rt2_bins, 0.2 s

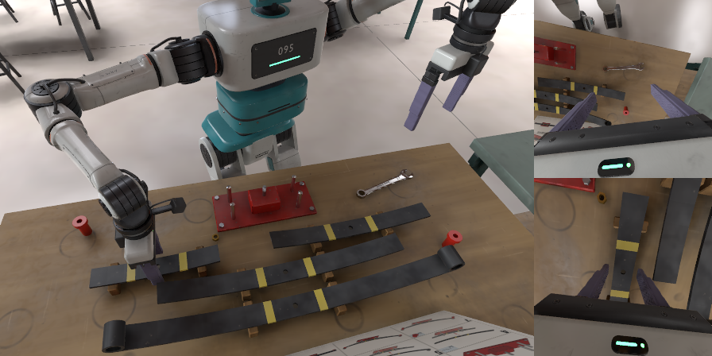R 380 -501 39, 0 0 -100, 94 -33 0, 66. L 499 172 291, 0 0 -100, 0 100 0, 128. Base. Camera 793 -488 743, -54 38 -75, 54 84 3

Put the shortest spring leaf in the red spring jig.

0 128 128 128 128 128 128 203 128 128 128 128 128 128 0 128 128 128
